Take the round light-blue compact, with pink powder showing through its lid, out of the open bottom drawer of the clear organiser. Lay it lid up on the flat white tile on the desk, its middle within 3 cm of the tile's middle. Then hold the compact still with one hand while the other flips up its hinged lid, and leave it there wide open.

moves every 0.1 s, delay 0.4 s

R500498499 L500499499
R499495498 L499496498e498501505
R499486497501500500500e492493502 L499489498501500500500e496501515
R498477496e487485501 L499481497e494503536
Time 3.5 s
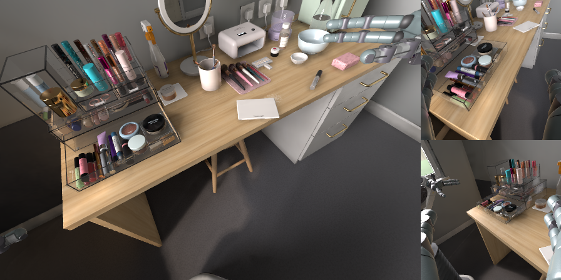C554 R552542326401507511512521597126t500425646i512574647m488574647e620590239 L404566271549529582581520445126t500575645i512426647m488426647e423620184

R499472497e486476500 L499475497e488507570
R499470498e487472501 L498470497501500500500e483502595
R499475500500500499500e488474500 L498473499e489489564
R500480500e490476499 L498477499e498479521
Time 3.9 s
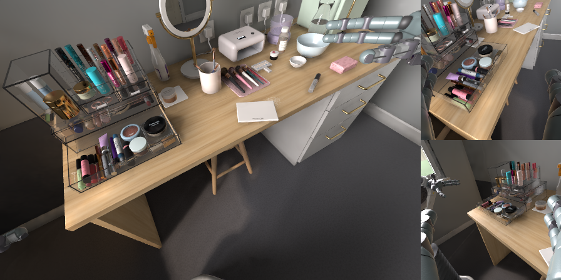C552 R553542328401507511512520597126t500425646i512574647m488574647e618591241 L405567273549528582581520445126t500575645i512426647m488426647e421626195

R501481498e490476497 L499476495501501499500e501477502
R500479498e490476498 L498473492502500499500e502477501
R500481501e489476499 L498472492503500499500e501477501
R500484502e489478499 L498473493503500499500e503478500
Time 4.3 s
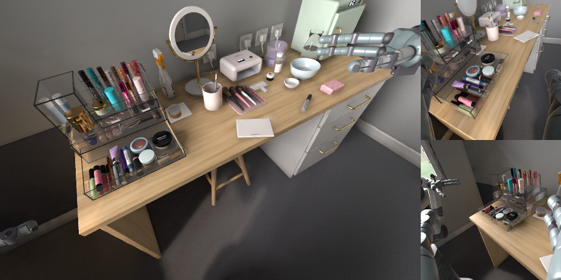C549 R556545335401507511513520597126t500425646i512574647m488574647e616594248 L407569281550527582581521445126t500575645i512426647m488426647e420636229

R500489502499500501500e489481497 L498480495502500499500e510479500
R501496501e491490498 L499489497501500500500e510487500
Re495498501
hold
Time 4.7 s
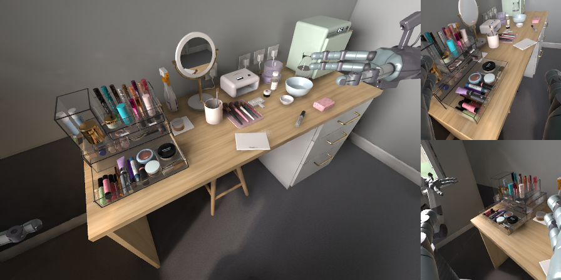C546 R558549342401507512513520597126t500425646i512574647m488574647e614596254 L408570286551523583581521445126t500575645i512426647m488426647e422639236

L500498500
hold
Lt500498499i500502499m500502499
Lt500500499i500506501m500501499
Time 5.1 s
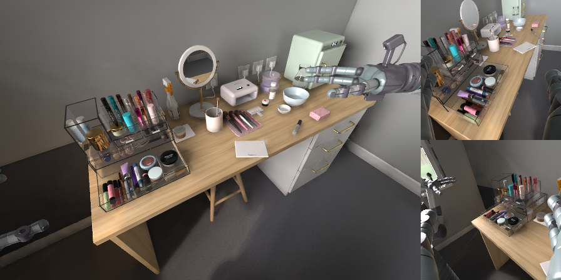C545 R559553345401507512513521597126t500425646i512574647m488574647e612598255 L409572288551522583581522445126t500575645i512426647m488426647e425640239

Lt500483506i500517505m500502500
Lt500480506i500517504m500505500
Li500518504
Lt500491501i500518502m500505500
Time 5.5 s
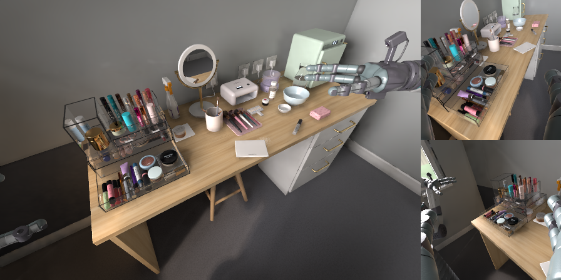C545 R559553345401507512513521597126t500425646i512574647m488574647e612598255 L409572288551522583581522445126t500574645i512429647m488428646e425640239

Lt500494500i500518501m500504500
Lt500494500i500518500
Lt500493500i500518499
Lt500493499i500517498
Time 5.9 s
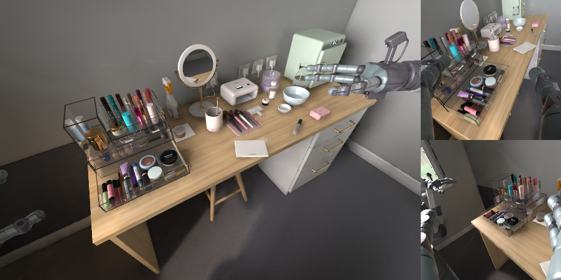C545 R559553345401507512513521597126t500425646i512574647m488574647e612598255 L409572288551522583581522445095t500554651i512450652m488433646e425640239

Lt500493499i500517497
Lt500492498i500517496
Lt500491498i500516495
Lt500491497i500516494
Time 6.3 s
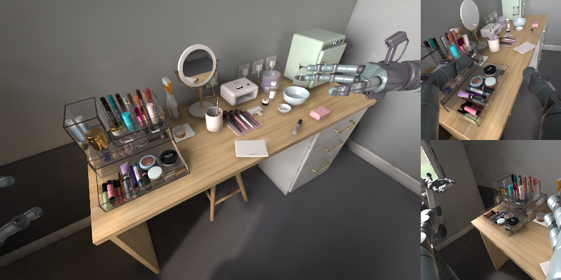C545 R559553345401507512513521597126t500425646i512574647m488574647e612598255 L409572288551522583581522445072t500545650i512475651m488436646e425640239

Lt500491497i500515493
L500498498t500493497i500514492
Li500511493
L500498498i500507494
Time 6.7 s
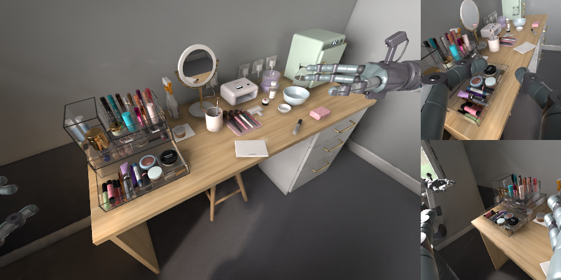C545 R559553345401507512513521597126t500425646i512574647m488574647e612598255 L409572288551522583581522445054t500536648i512493645m488436646e425640239

Li500505495
Li500504495
Li500503495
Li500503495
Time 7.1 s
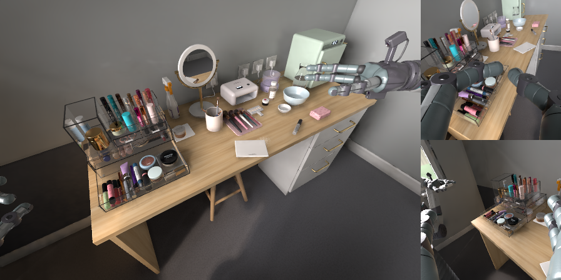C545 R559553345401507512513521597126t500425646i512574647m488574647e612598255 L409571287551522583581522445040t500529645i512507637m488436646e425639239

L499498501i500503495
L498497506499501499500i500502495
L497496513497501498500
L497496519496501498500i500501497
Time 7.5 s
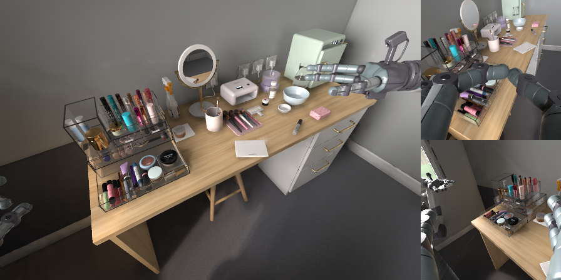C545 R559553345401507512513521597126t500425646i512574647m488574647e612598255 L409571287551522583581522445037t500528645i512512630m488436646e425639239

L498496524494501497500
L499496529493501497500
L501497536491501498500
L505499540489501498500
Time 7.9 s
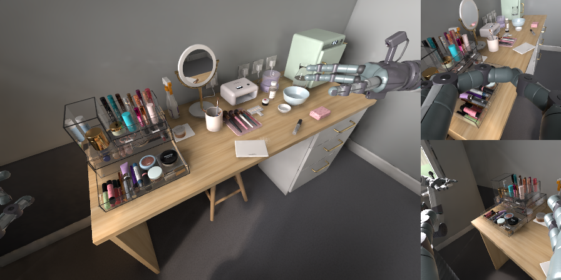C545 R559553345401507512513521597126t500425646i512574647m488574647e612598255 L408570293553524582580518443036t500528645i512514625m488436646e420639240

L508502545487500499500
R500499499 L513506548486499500500e467486509
L517512549485498501500e467484508
L521519548484497503500e467482508
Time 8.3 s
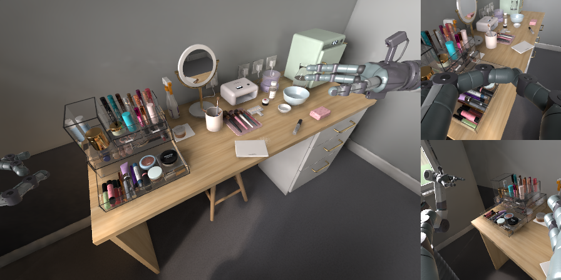C545 R559553345401507512513521597126t500425646i512574647m488574647e612598255 L409570308555533576579507439036t500528645i512514624m488436646e408636243

L523527545484496505500e468481509
L524533541484496507500e470480509
L524540537485495508500e472478510
L521545530486494510500e474478509
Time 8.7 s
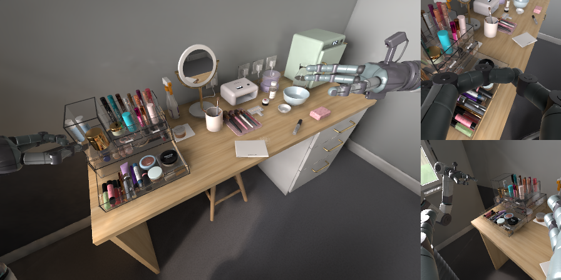C545 R559553345401507512513521597126t500425646i512574647m488574647e612598255 L417578332552554566581493441036t500528645i512514624m488436646e394629247

L518549524487494511500e476478509
L513548518489494511500e479479508
L509547512491495511500e482480507
L505545507492495511500e484482507
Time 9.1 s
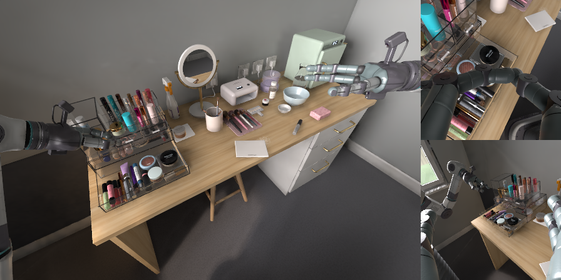C545 R559553345401507512513521597126t500425646i512574647m488574647e612598255 L426597347539574554586492450036t500528645i512514624m488436646e381619250

L502538503494496509500e488484506
L500533501496497508500e490486505
L499524500497498507500e493490505
L499515499498499504500e496494505
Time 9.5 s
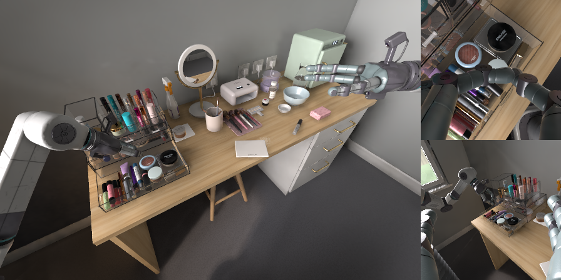C545 R559553345401507512513521597126t500425646i512574647m488574647e612598255 L429616352524585546590498456036t500528645i512514624m488436646e373611253

L500507499499499502500
hold
hold
hold
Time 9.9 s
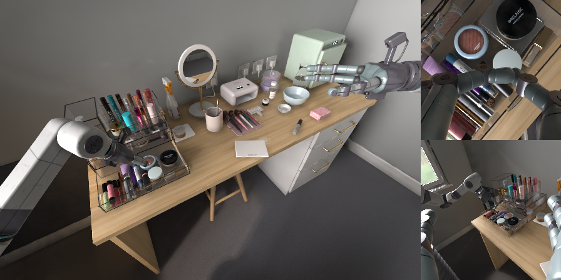C545 R559553345401507512513521597126t500425646i512574647m488574647e612598255 L428628353514589542591505459036t500528645i512514624m488436646e370606254

hold
L502507509
L505516520
L505520525500501500500
L505521524e511507517
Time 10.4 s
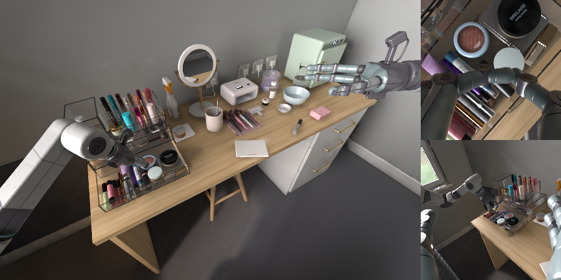C545 R559553345401507512513521597126t500425646i512574647m488574647e612598255 L428629353513590542591505460036t500528645i512514624m488436646e369606255

R500498498 L503520519e512509512
L501518512
L499515507
L497512505
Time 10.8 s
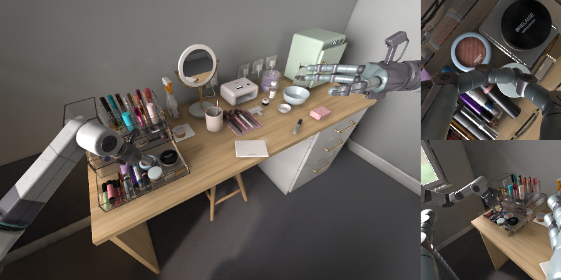C545 R559553345401507512513521597126t500425646i512574647m488574647e612598255 L430637363513590541591505459036t500528645i512514624m488436646e372607261

L497509504
L497509504
L498507503
L499506502
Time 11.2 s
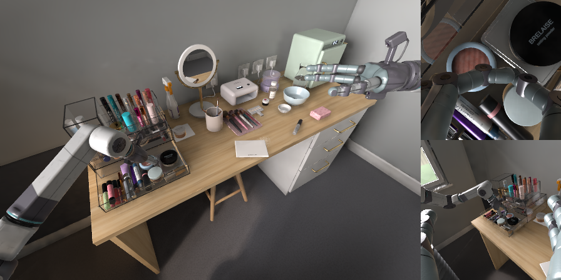C545 R559553345401507512513521597126t500425646i512574647m488574647e612598255 L430645367514590542591505459036t500528645i512514624m488436646e375609263

L500505502t500501501
L500504501t500502501
hold
L500500499t500501501
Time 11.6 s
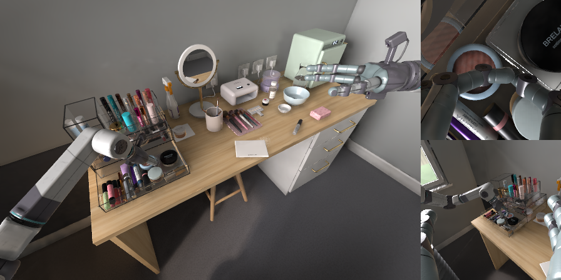C545 R559553345401507512513521597126t500425646i512574647m488574647e612598255 L429649369514590542591505459036t500528645i512514624m488436646e375610263

Lt500499500
hold
Lt500498498
Lt500498498
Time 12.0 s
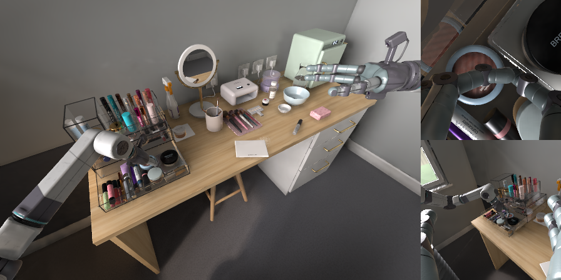C545 R559553345401507512513521597126t500425646i512574647m488574647e612598255 L429650370514590542591505459037t500529646i512514624m488436646e376610263

Lt500498498
Lt500500499
Lt500495501m500507501
Lt500493502
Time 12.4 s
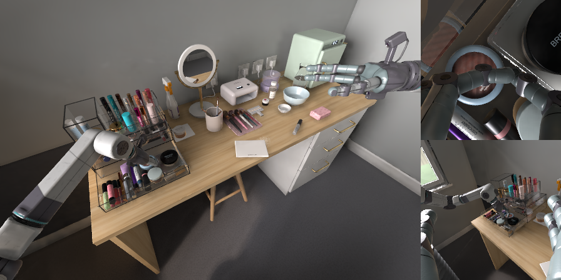C545 R559553345401507512513521597126t500425646i512574647m488574647e612598255 L429650370514590542591505459035t500527644i512514624m488436646e376610263

Lt500494502m500506500
Lm500507500
hold
Lm500508501
hold
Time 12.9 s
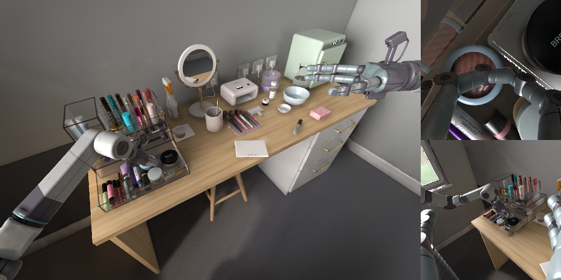C545 R559553345401507512513521597126t500425646i512574647m488574647e612598255 L429650370514590542591505459029t500523646i512514624m488439646e376610263

hold
Lt500496499
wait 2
L501497498
L501495497
L502492496e502502501
L503489494
L504486493
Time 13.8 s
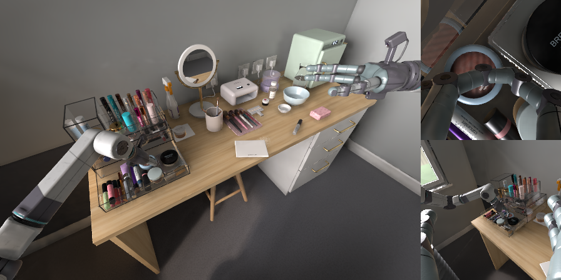C545 R559553345401507512513521597126t500425646i512574647m488574647e612598255 L429650370514590542591505459029t500523646i512514624m488439646e376610263

L504484493
L506482492
L507480491
L509476489e500498504
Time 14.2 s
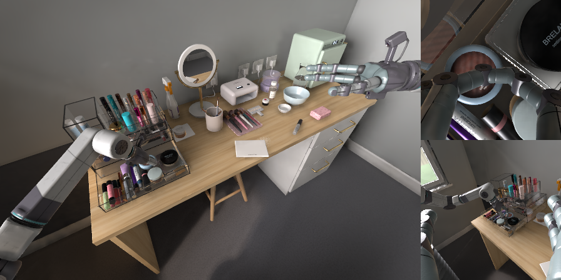C545 R559553345401507512513521597126t500425646i512574647m488574647e612598255 L430647368514590542591505459029t500523647i512514624m488439646e375610262

L509476489
L506485493
hold
hold
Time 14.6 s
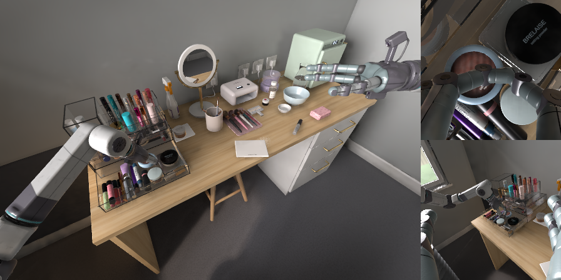C545 R559553345401507512513521597126t500425646i512574647m488574647e612598255 L432640365514590542591505459029t500523647i512514624m488439646e374608263

hold
R500513500500504497500t500503500i500498500m500498500 L518489496
R499529502501509495500t500508500i500492500m500492500 L537481495500501500500e515505524
R499540503502512494500t500512500i500488500m500488500 L548484497501502501500e524510530
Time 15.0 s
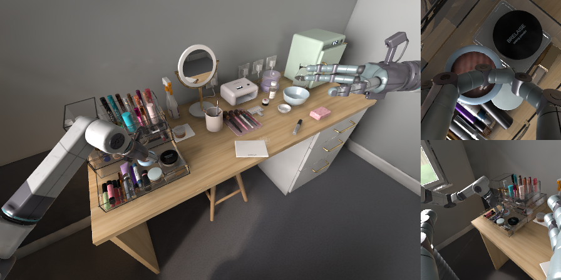C545 R559553345401507512513521597126t500425646i512574647m488574647e612598255 L434635363514590542591505459029t500523647i512514624m488439646e374608264

R498546503502514492500i500493500m500493500 L553493500500503500500e531513531
R498548503501514492500t500504501i500498501m500498501 L554498505e536514532
R497548504502514492500t500496500i500499500m500499500 L554499509500502500500e541512532
R497547504502514492500t500500499i500497499m500497499 L553500512501502500500e543510530
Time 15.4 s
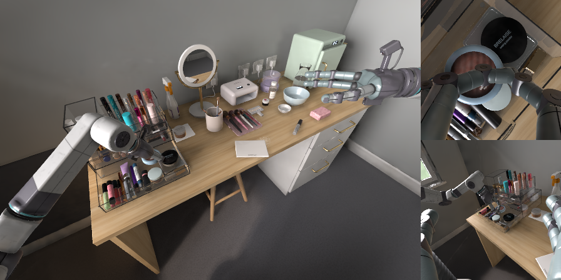C545 R559561346403511520522519596119t500431646i512568647m488568647e614603248 L445631362514590542591505458029t500523647i512514624m488439646e379610272

R497547504502514492500t500502499i500498499m500498499 L554499513501502500500e539502532
R497548504502515492500t500505500i500498500m500498500 L554500514500503500500e536495533
R496548505502515492500t500515502i500490502m500490502 L554500516e535490533
R496548506502514492500t500501500i500498500m500498500 L553501516501502499500e537489530
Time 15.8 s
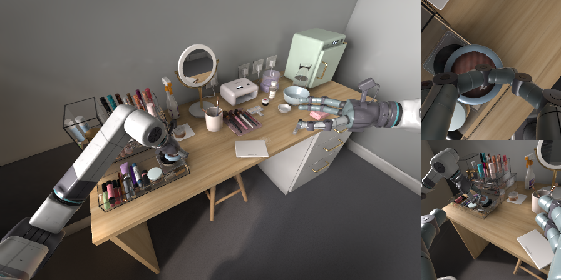C545 R558583349411522540543513589110t500435646i512562647m488562647e614611236 L468630365515590541589506455029t500523647i512514624m488439646e396615285

R496548507501514492500t500506500i500494500m500494500 L552502515501502499500e537487527
R494548507501514492500t500494499i500505499m500505499 L553502515500502499500e539485525
R494545508502513493500t500495499 L551502515e542486520
R493543509502512494500 L551506513501502499500e541485519
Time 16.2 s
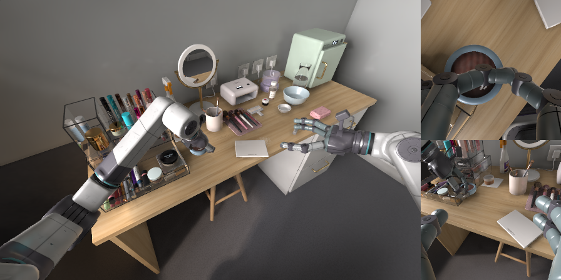C545 R557604352425530559562504578094t500445647i512556648m488556648e612618225 L491631372516590541588506452029t500523647i512514624m488439646e411611299

R493539511501510494500 L550509512e538481518
R491536515501509495500 L546514511500501500500e537480515
R489532517501508496500 L543517510500501499500e537480512
R489526515501506497500 L534520508e532488505
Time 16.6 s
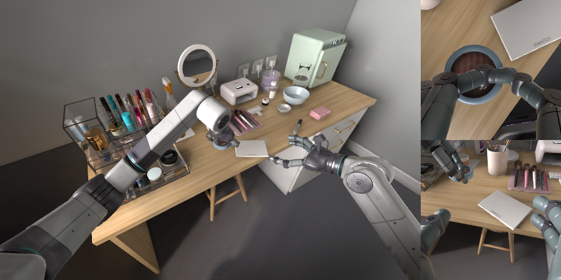C545 R555625356441536572576495564102t500440646i512559647m488559647e604626220 L514633379517590540587506450029t500523647i512514624m488439646e428605308

R490517511501505497500 L524520505e525495500
R494509506 L513521501e515498500
L503519499e505498501
L498513500
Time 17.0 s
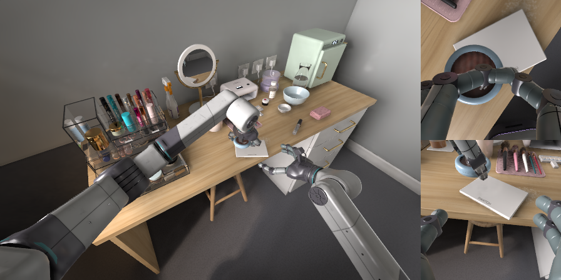C545 R551641363453538579583489555104t500439645i512560647m488560647e592631222 L534640384517590540586506449029t500523647i512514624m488439646e443597313

L499507499
hold
hold
hold
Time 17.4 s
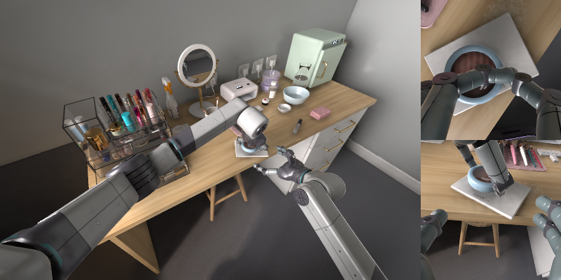C545 R549645365456539581585487552104t500439645i512560647m488560647e589632223 L539649385518590540586506449029t500523647i512514624m488439646e446596313

hold
R499498499
R499497499 L499499499
R499497498
hold
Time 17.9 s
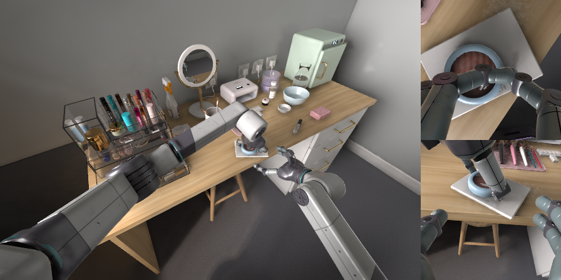C545 R550645365456539581585487552104t500439645i512560647m488560647e589632223 L539650385519590540586505449029t500523647i512514624m488439646e446597313

R500498499
hold
hold
Lt500513500m500501502
Lt500518501m500505503
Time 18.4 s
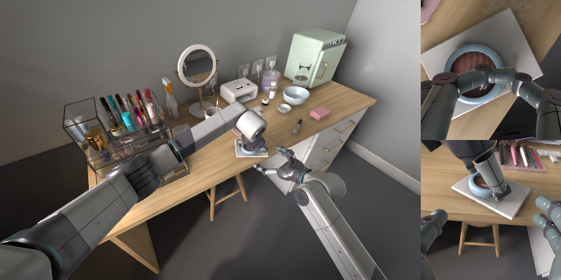C545 R549644365456539581585487552104t500439645i512560647m488560647e589632223 L539650385519590540586505449029t500523647i512514624m488439646e446597313

Lt500518501m500505503
Lt500518500m500499501
Lt500518499m500494499
Lt500518498m500492499
Lt500518497m500493499
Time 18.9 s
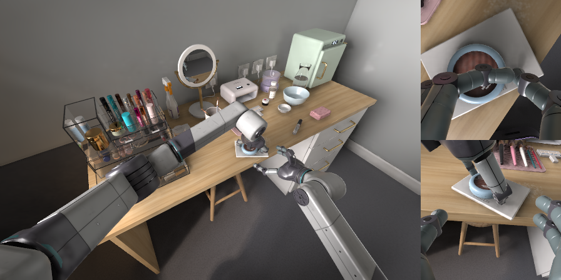C545 R549644365456539581585487552104t500439645i512560647m488560647e589632223 L539650385519590540586505449041t500537647i512514624m488442649e446597313

R499498499 Lt500518496m500494499
Lt500514496m500495499
Lt500504500m500496499
Lt500494502m500497500
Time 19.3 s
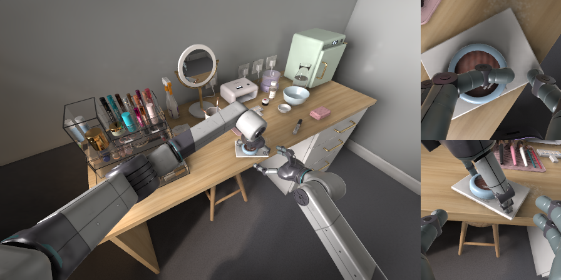C545 R549644365456539581585487552104t500439645i512560647m488560647e589632223 L539650385519590540586505449066t500558645i512514624m488435648e446597313

Lt500491503m500497500
Lm500497500
Lm500497500
L499498500t500498500
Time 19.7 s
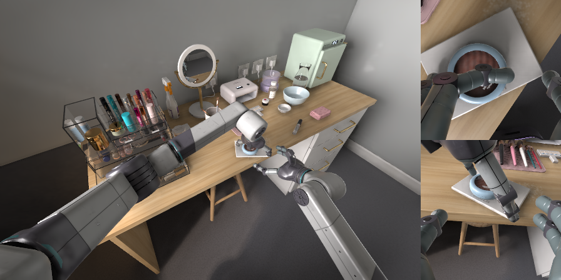C545 R549644365456539581585487552104t500439645i512560647m488560647e589632223 L539650385518590540586505449078t500567644i512514624m488430647e446597313

hold
hold
Lt500499500
hold
hold
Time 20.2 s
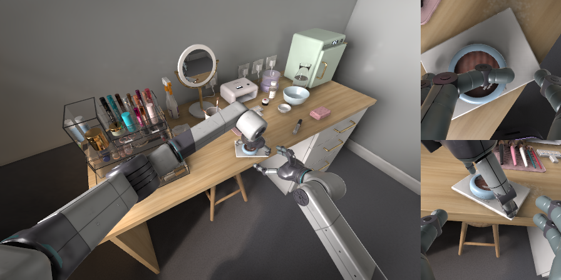C545 R549644365456539581585487552104t500439645i512560647m488560647e589632223 L539650385519590540586505449073t500560645i512514624m488425647e446597313

R495501506t500507500i500495500m500495500 L497489501501505500500t500496500i500451523m500517500
R490503513i500490500m500490500 L495482503502510499500i500440523
R485505519t500505500i500496500m500496500 L494485504503514498500
R483506522i500496500m500496500 L495494502503516499500t500499500i500467502m500504499
R484505522i500497500m500497500 L496497502503517498500t500501500i500481499m500502499
R486505521t500501500 L496498502503517498500
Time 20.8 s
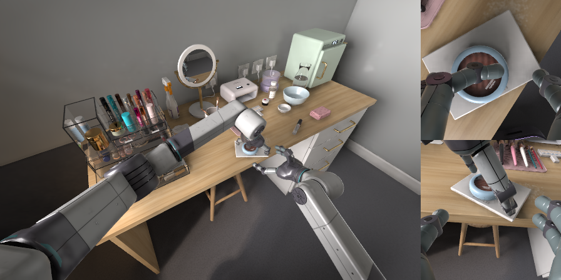C545 R547645368456539581585487552094t500444645i512555647m488555647e587632226 L538647386522589540582506443081t500557645i512479645m488440648e443596314

R487505518500500500500t500503500 L497499501503514498500
R488502516i500498500m500498500 L498499500502511499500
R491502513t500509500i500493500m500493500 L499498499501507499500
R493502511t500501500i500499500m500499500
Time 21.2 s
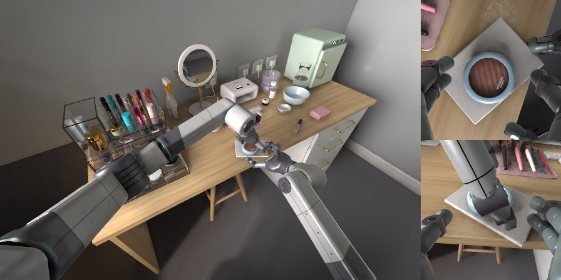C545 R541648378456539581585487552088t500445646i512551647m488551647e581631235 L537645387533587537565507425095t500557645i512446647m488444647e438596314

R495502508i500502500m500502500
R497501504i500503500m500503500
R499500501t500499500
hold
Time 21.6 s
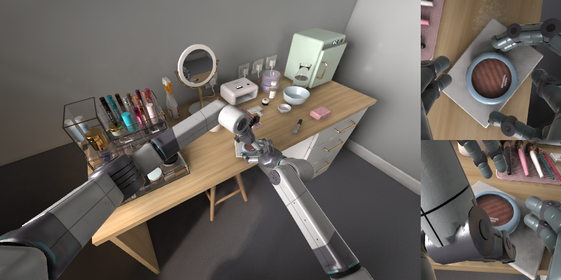C545 R537650384456539581584487552078t500451646i512547647m488547647e576629241 L536645387539585535557508418096t500557645i512445647m488444646e435597313

hold
hold
Rt500501500i500509500m500492500
Rt500515500m500488500
Rt500521500i500509500
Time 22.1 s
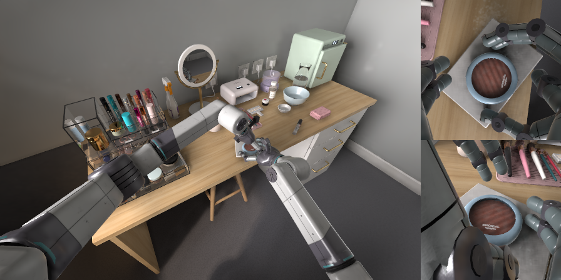C545 R536651386456539581585488552083t500449646i512549647m488549647e576628243 L536645387539585535557508418096t500557645i512445647m488444646e435597314

Rt500518499
R500499499m500492500
Rm500486499
Rm500484499
hold
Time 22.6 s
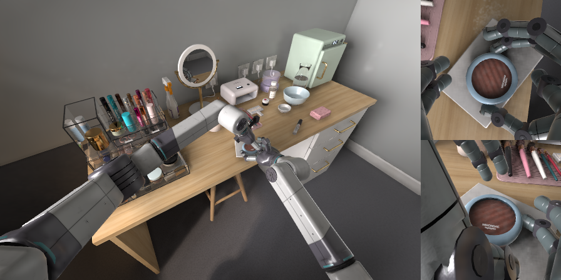C545 R536651386456539581585488552074t500461646i512560647m488545647e576628243 L536645387539585535557508418096t500557645i512445647m488444646e435597313

hold
R500500499m500485499 L501503500500499500500t500491500i500506500m500506500
R500501499 L501507500500498501500t500486500i500511500m500512500
R500503499 L501509500500498501500t500487500i500512500m500513500
R500504499 L502507500500498500500t500493500i500512500m500512500
L501506499i500505500m500505500
R500504499 L500504499t500510500i500505500m500501500
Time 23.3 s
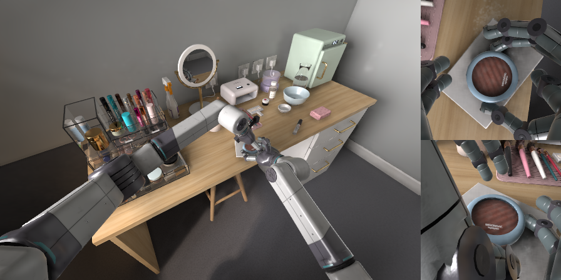C545 R536651386456539581585488552074t500462646i512560647m488545647e575628243 L536646388538585535557508419088t500553645i512448647m488447646e436597313

Lt500503500m500503500
Lt500492499i500509499m500510499
Lt500480498i500514498m500517498
Lt500480498i500514498m500518498
